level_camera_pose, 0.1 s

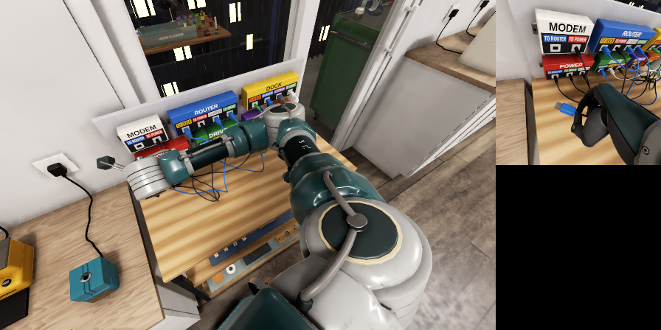R -262 528 322, -33 94 -7, 16 13 98, 0, tips 18 38 105, 19 52 107, 7 45 63, -10 43 56, -22 42 51. Base. Head -46 52. Camera 672, 0 79 62, 100 0 0
R434632330467594493516513598000t500500500i500500500m500500500r500500500l500500500 B500500500 E500500

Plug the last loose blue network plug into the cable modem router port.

R433628333467594500532512594000t501513492i502488492l501499501
